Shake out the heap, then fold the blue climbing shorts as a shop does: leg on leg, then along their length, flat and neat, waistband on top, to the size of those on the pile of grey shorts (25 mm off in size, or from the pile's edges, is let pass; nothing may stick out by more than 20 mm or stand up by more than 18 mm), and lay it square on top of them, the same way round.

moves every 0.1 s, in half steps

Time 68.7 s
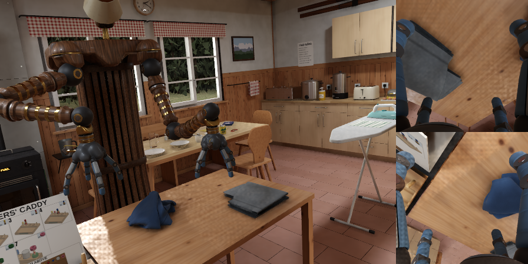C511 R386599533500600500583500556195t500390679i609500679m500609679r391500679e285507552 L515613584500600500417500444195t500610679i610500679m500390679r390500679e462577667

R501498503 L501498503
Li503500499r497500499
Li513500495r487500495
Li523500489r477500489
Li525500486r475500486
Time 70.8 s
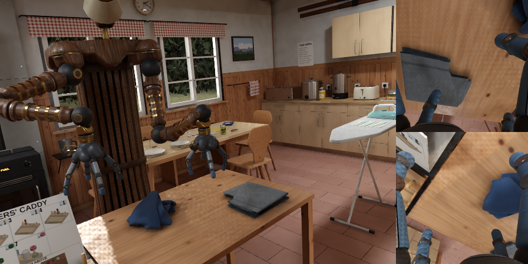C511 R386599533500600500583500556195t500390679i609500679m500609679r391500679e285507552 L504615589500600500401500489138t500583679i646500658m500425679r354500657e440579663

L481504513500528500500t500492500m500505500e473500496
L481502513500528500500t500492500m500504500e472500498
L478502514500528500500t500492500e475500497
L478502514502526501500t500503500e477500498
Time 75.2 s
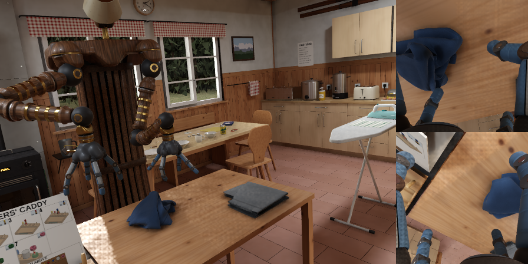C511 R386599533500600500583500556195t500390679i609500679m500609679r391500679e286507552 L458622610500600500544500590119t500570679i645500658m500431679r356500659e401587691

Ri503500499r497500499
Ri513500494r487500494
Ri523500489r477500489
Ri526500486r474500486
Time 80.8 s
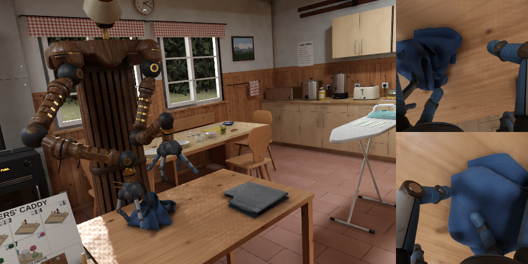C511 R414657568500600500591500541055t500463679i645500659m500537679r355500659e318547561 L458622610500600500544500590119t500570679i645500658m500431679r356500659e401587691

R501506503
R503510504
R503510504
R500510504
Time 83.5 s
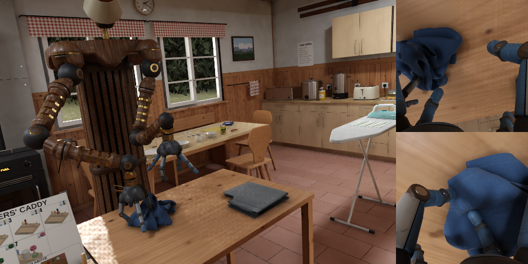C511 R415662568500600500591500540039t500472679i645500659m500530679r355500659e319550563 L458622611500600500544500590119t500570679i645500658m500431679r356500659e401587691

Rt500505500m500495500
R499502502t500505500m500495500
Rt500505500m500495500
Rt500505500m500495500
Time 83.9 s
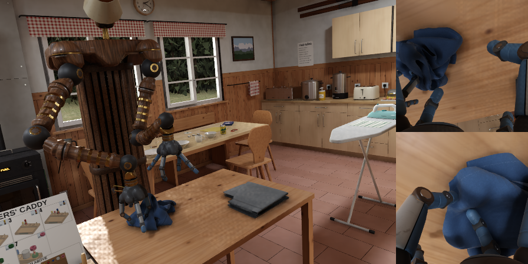C511 R415662568500600500591499540028t500477679i645500659m500525679r355500659e319550563 L458622611500600500544500590119t500570679i645500658m500431679r356500659e401587691

Rt500505500m500495500
Rt500505500m500495500
R499502502t500506500m500495500
R499504502t500506500m500494500
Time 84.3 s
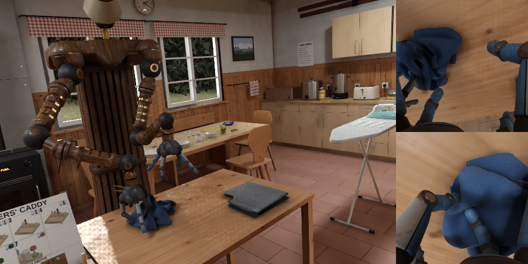C511 R415662568500600500591499540018t500483680i645500659m500521679r355500659e319550563 L458622610500600500544500590119t500570679i645500658m500431679r356500659e401587691

Rt500506499m500494499
R498502504t500507499m500499499
Rt500507499
R499504502499500502500t500507499
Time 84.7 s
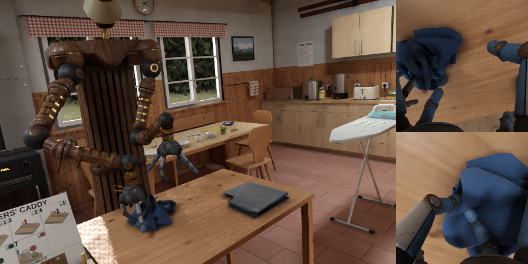C511 R415662568500600500591499540012t500489680i645500659m499520679r355500659e319550563 L458622611500600500544500590119t500570679i645500658m500431679r356500659e401587691

Rt500503498i501500499m501494498r499500499
R500502504t500514490i499500501m500475487r501500501
Rt500525481i495500504m500460473r505500504
Rt500530476i492500507m501455464r508500507
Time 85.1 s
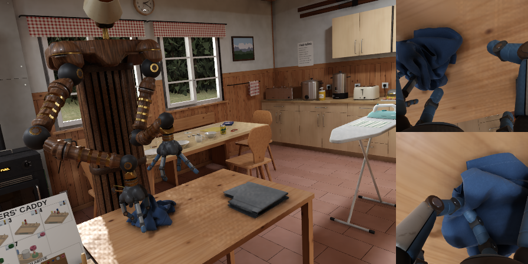C511 R415662568500600500591500540004t500493677i643500660m499517678r357500660e319550563 L458622610500600500544500590119t500570679i645500658m500431679r356500659e401587691

Rt500528478i491500507m501458466r509500507
Ri492500506r508500506
Ri492500506r508500506
Ri492500505r508500505
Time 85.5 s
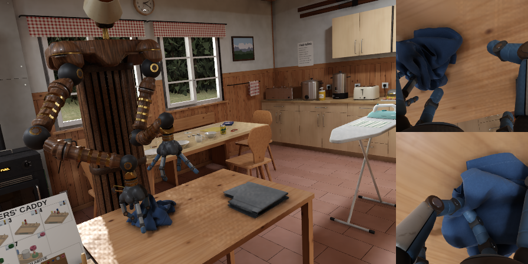C511 R415662568500600500592500540003t500493677i633500668m499516678r367500668e319550563 L458622610500600500544500590119t500570679i645500658m500431679r356500659e401587691

Ri493500504
Ri497500502r503500502
Ri495500503r505500503
R499504502i495500503r505500503
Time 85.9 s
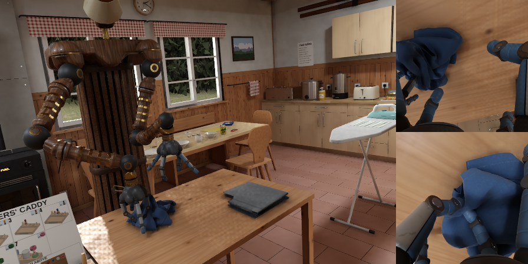C511 R415662568500600500592500540003t500493677i626500673m499516678r374500673e319550563 L458622610500600500544500590119t500570679i645500658m500431679r356500659e401587691

Ri497500501r503500501
R498502504i498500501r502500501
Ri498500501r502500501
Ri496500502r504500502
Ri497500501r503500501
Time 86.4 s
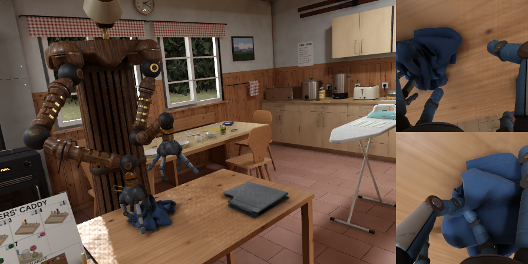C511 R415662568500600500592500540003t500493677i620500676m499516678r380500676e319550563 L458622610500600500544500590119t500570679i645500658m500431679r356500659e401587691

hold
Ri498500501r502500501
Ri497500501r504500501
R499504502i496500501
Rr503500501
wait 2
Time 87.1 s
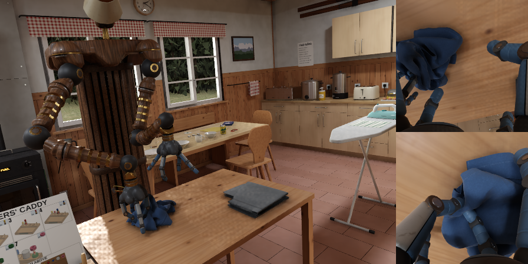C511 R415662568500600500592500540003t500493677i615500677m499516678r384500677e319550563 L458622611500600500544500590119t500570679i645500658m500431679r356500659e401587691

R498490504
R499476502
R500460500
R498446499
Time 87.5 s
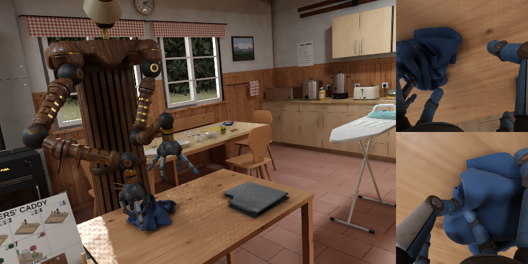C511 R415657568500600500591500540002t500493677i615500677m499516678r384500677e318548562 L458622610500600500544500590119t500570679i645500658m500431679r356500659e401587691

R498440499
R498442499
R500444496
R498444490e495470482
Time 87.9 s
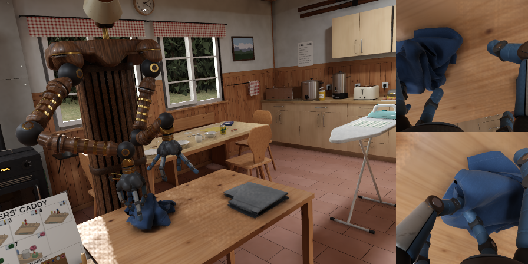C511 R414644566500600500591500540002t500493677i615500677m499516678r384500677e315543559 L458622610500600500544500590119t500570679i645500658m500431679r356500659e401587691

R498446490e495470482
R497446488e494472484
R497446483
R496446480
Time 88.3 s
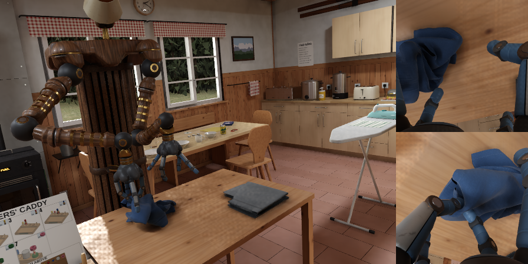C511 R413633563500600500591500540002t500493677i615500677m499516678r384500677e313536555 L458622610500600500544500590119t500570679i645500658m500431679r356500659e401587691

R496448476
R497448474
R496448471
R494450471
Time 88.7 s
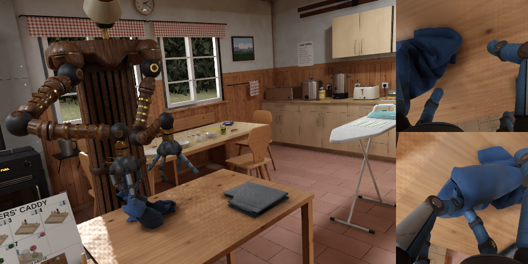C511 R412621557500600500591500540002t500493677i615500677m499516678r384500677e311530552 L458622610500600500544500590119t500570679i645500658m500431679r356500659e401587691

R496450467e493466486
R495452464e495466487
R494452462e494468488
R494454462
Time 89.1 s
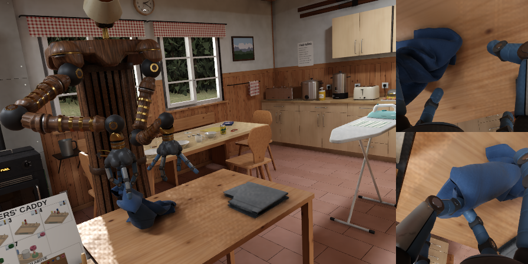C511 R411611548500600500591500541002t500493677i615500677m499516678r384500677e309523550 L458622610500600500544500590119t500570679i645500658m500431679r356500659e401587691

R496462467
R495474478
R498484490
R500492500
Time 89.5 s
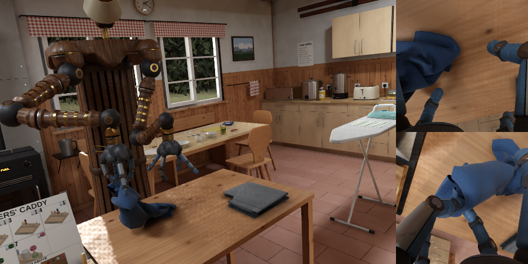C511 R410605542500600500591500540002t500493677i615500677m499516678r384500677e307519549 L458622610500600500544500590119t500570679i645500658m500431679r356500659e401587691

hold
hold
hold
hold
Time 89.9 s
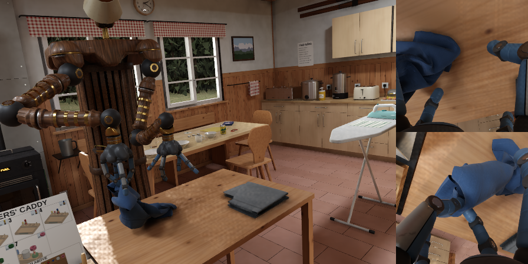C511 R410605543500600500591500540002t500493677i615500677m499516678r384500677e307519549 L458622610500600500544500590119t500570679i645500658m500431679r356500659e401587691

hold
hold
hold
R501498503
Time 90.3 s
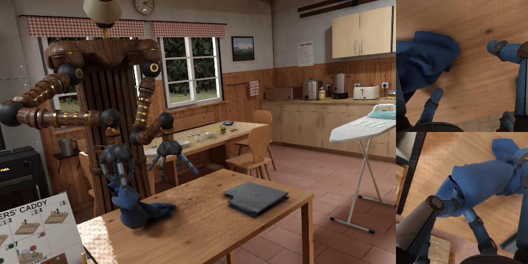C511 R410605543500600500591500540002t500493677i615500677m499516678r384500677e307519549 L458622610500600500544500590119t500570679i645500658m500431679r356500659e401587691

hold
hold
hold
hold
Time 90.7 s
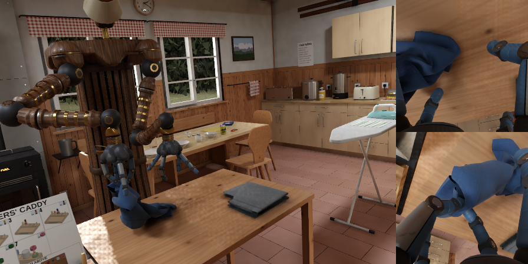C511 R410605543500600500591500540002t500493677i615500677m499516678r384500677e308519549 L458622610500600500544500590119t500570679i645500658m500431679r356500659e401587691

hold
hold
hold
hold
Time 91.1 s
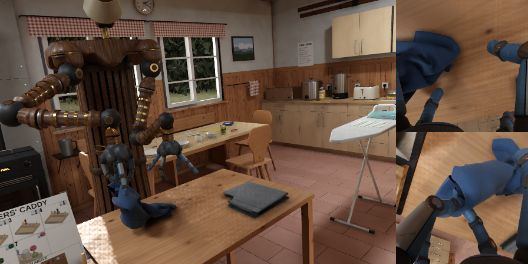C511 R410605543500600500591500540002t500493677i615500677m499516678r384500677e308519549 L458622610500600500544500590119t500570679i645500658m500431679r356500659e401587691

hold
hold
hold
L492500503500494500500t500498500m500502500r498500498e482494491
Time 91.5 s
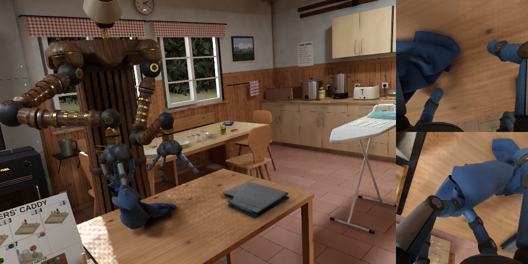C511 R410605543500600500591500540002t500493677i615500677m499516678r384500677e308519549 L458622610500600500544500590119t500570679i645500658m500431679r356500659e401587691

L480500504500486500500t500492500m500508500e462486486
L467500504500480500500t500488500m500512500e441476483
L459500503500476500500t500488500m500512500e425466480
L457502502500472500500t500488500m500512500e418458477
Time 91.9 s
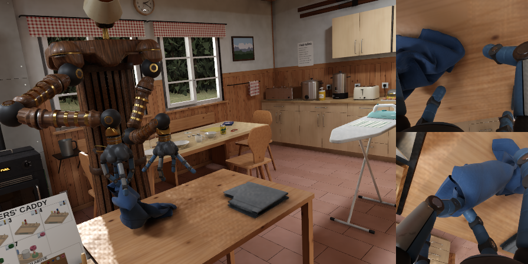C511 R410605542500600500591500540002t500493677i615500677m499516678r384500677e307519549 L452623610500600500531500595099t500559679i645500658m500440679r357500660e389582689

L460502501501472498500t500488500m500512500e419452475
L462504500501472498500t500488500m500512500e423448475
L462506500500472500500t500488500m500512500e428444475
L464508501500472500500t500488500m500512500e431442474
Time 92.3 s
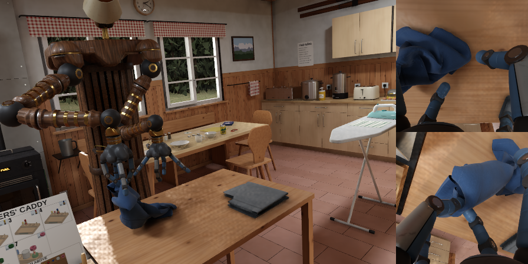C511 R410605542500600500591500540002t500493677i615500677m499516678r384500677e308519549 L443624610500600500509500600071t500544679i645500658m500454679r357500660e371570684

L465508499501474498500t500496500m500505500e435440474
L464508496501474498500t500491497i499500501m500513496r499500499e440438472
L464510496500472500500t500498500i501500499m500502500r497500497e445434472
L467512495500472500500t500497499m500505498r497500497e450434470
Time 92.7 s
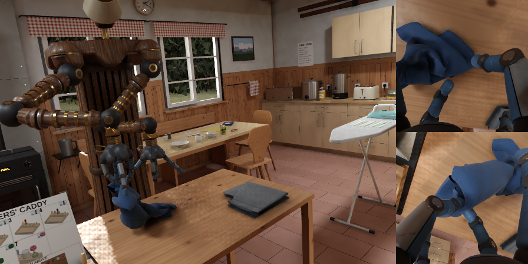C511 R410605542500600500591500540002t500493677i615500677m499516678r384500677e308519548 L435626609500600500488500599050t500535677i645500659m500465677r358500661e357556678

L469512494500472500500t500488495i498500501m500518492r499500499e457434469
L469514494501472498500t500500501i501500499m500500501r497500497e463438471
L470514493499472497500t500496499i501500499m500506499r497500498e472452480
L470516493498474499500t500490496i500500499m500514494r501500500
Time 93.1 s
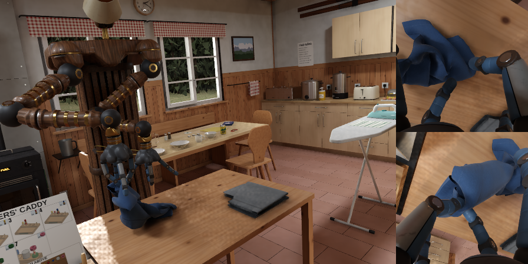C511 R410605542500600500591500540002t500493677i615500677m499516678r384500677e308520548 L428630607500600500467500594041t500531677i642500661m500470676r358500661e349543673

L470516493500474500500t500503502i505500496m500495503r496500496
L473518492500472500500
L474520490500472500500i503500497
L475522488500472500500i505500496
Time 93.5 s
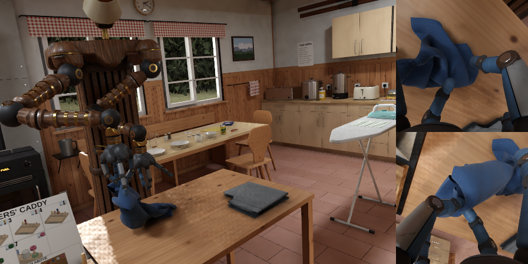C511 R410605543500600500591500540002t500493677i615500677m499516678r384500677e308520548 L422634604500600500447500585046t500533679i643500660m500468679r355500658e346539672

L475524488500476500500
L477534487498486499500t500501500i503500497m500499500
L479546488i504500496
L479562488
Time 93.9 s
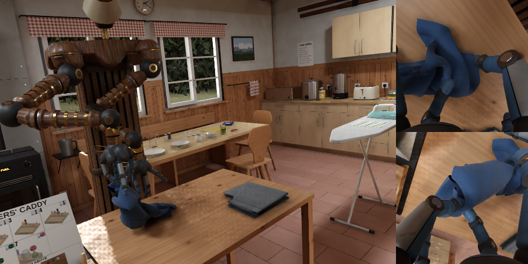C511 R410605542500600500591500540002t500493677i615500677m499516678r384500677e308520548 L417642601501600500437500578049t500535679i642500661m500466679r354500658e347539672

L480572486499500502500i503500497
L485562489e521520488
L490544493e516512490
L495522497i503500497
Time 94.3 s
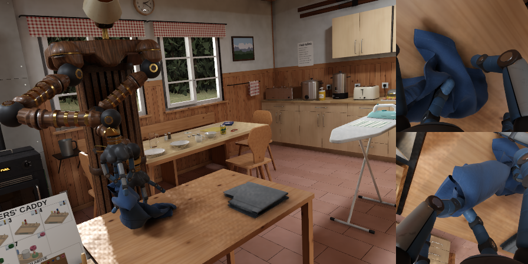C511 R410605542500600500591500540002t500493677i615500677m499516678r384500677e308520548 L413656598500600501437500578049t500535679i641500662m500466679r354500658e350544670

L499506502i503500497
Li503500497
Li503500497
Li503500497
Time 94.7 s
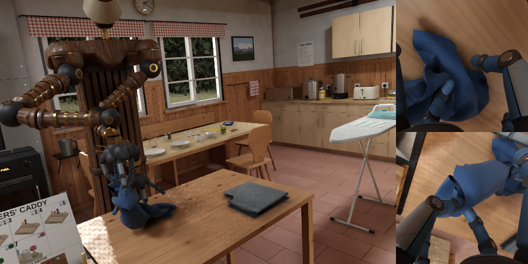C511 R410605543500600500591500540002t500493677i615500677m499516678r384500677e308520548 L413657598500600500437500578049t500535679i638500664m500466679r354500658e351544670

hold
L501498503
L500496504m500499500
Li506500495
hold
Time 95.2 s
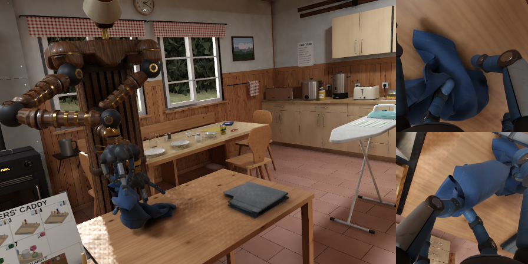C511 R410605543500600500591500540002t500493677i615500677m499516678r384500677e308520548 L413656598500600500437500578050t500535679i637500665m500465679r354500658e351544671

L501500503
Li505500496
Li505500496e506512505
Li505500496e513530519
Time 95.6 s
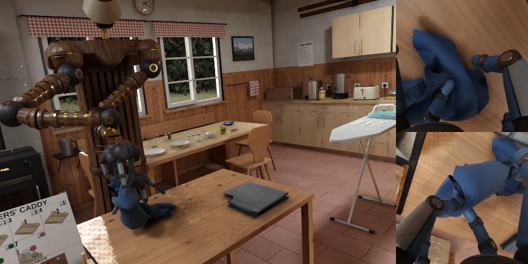C511 R410605542500600500591500540002t500493677i615500677m499516678r384500677e308520548 L413657598500600500437500578050t500535679i642500662m500465679r354500658e351545671

Li504500496m500501500e519542531
Li503500497e522546533
Le525546532
Le528546529
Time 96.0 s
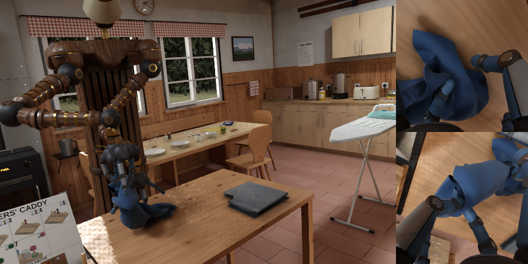C511 R410605543500600500591500540002t500493677i615500677m499516678r384500677e308519548 L413657598500600500437500578049t500535679i645500658m500466679r354500658e355554679

Le531544528
Lm500499500e534544527
Le535542525
Le527530517
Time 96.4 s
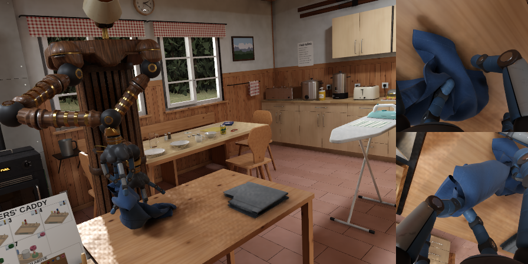C511 R410605543500600500591500540002t500493677i615500677m499516678r384500677e308520549 L413657598501600500437500578050t500535679i646500658m500465679r354500658e361564686

hold
hold
hold
hold
